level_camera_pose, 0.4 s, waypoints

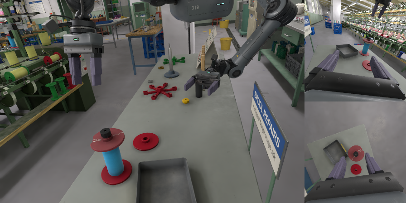R -205 177 500, -11 96 -27, -93 0 37, 58. L 147 348 725, -62 10 -78, -78 0 62, 94. Base. Camera 544, -6 47 88, 99 12 0
R449544375489596473407500537058 L537587431438510422422500562094 B500500500

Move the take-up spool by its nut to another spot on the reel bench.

R449567375 L537610431
